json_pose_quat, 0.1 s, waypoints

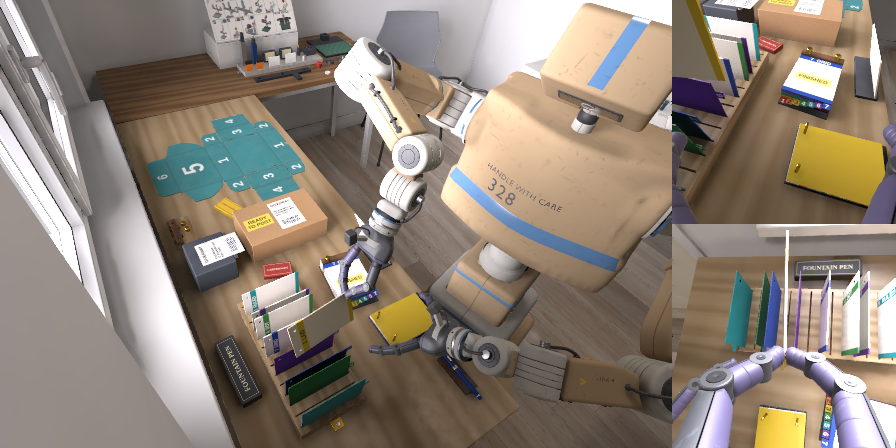R 487 -160 240, 55 2 -83, -19 -97 -15, 0, tips 0 -6 145, 0 7 145. L 409 -71 144, -1 -84 -54, -100 -3 6, 126, tips 0 90 135, 0 -90 136. Base. Camera 861 111 914, -52 -45 -72, -70 71 7
{"right": {"position": [0.487, -0.160, 0.240], "rotation": [0.047, -0.951, 0.114, -0.284], "gripper": 0.000, "thumb": [0.000, -0.006, 0.145], "index": [0.000, 0.007, 0.145]}, "left": {"position": [0.409, -0.071, 0.144], "rotation": [0.353, 0.641, -0.601, 0.322], "gripper": 0.126, "thumb": [0.000, 0.090, 0.135], "index": [0.000, -0.090, 0.136]}, "base": [0.000, 0.000, 0.000]}

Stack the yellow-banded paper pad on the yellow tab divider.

{"right": {"position": [0.465, -0.119, 0.248], "rotation": [0.258, -0.939, 0.065, -0.217], "thumb": [0.000, 0.015, 0.133], "index": [0.000, -0.023, 0.126]}, "left": {"position": [0.466, -0.040, 0.188], "rotation": [0.423, 0.639, -0.483, 0.424], "thumb": [0.000, 0.091, 0.135]}, "base": [0.001, 0.000, 0.000]}
